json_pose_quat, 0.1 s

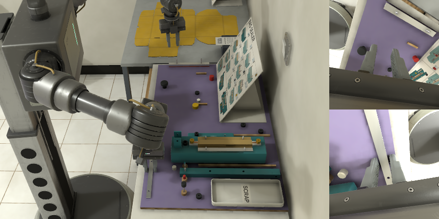R 373 -261 824, 0 0 -100, -99 11 0, 22. L 511 340 985, 0 0 -100, 99 11 0, 28. Base. Camera 428 -1270 1973, 1 76 -65, 100 -6 -6
{"right": {"position": [0.373, -0.261, 0.824], "rotation": [0.001, 0.669, -0.743, 0.000], "gripper": 0.022}, "left": {"position": [0.511, 0.340, 0.985], "rotation": [0.000, 0.666, 0.746, 0.001], "gripper": 0.028}, "base": [0.000, 0.000, 0.000]}

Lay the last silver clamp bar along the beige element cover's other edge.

{"right": {"position": [0.373, -0.262, 0.824], "gripper": 0.000}}
